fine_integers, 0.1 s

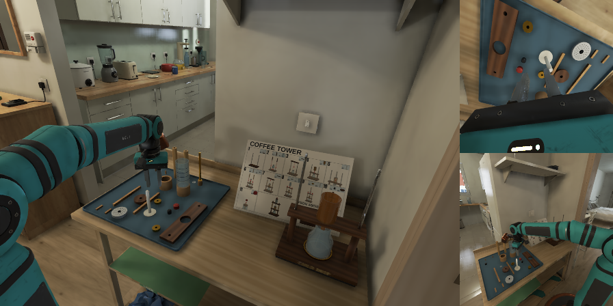R 558 -64 154, -1 0 -100, -18 98 0, 30. Base. Camera -217 -338 676, 90 -1 -44, 1 -100 4
55815,-6399,15424,2805,-31228,11,2985,0,0,0

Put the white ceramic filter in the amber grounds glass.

56335,-3464,14032,2877,-31293,10,2985,-4,13,1
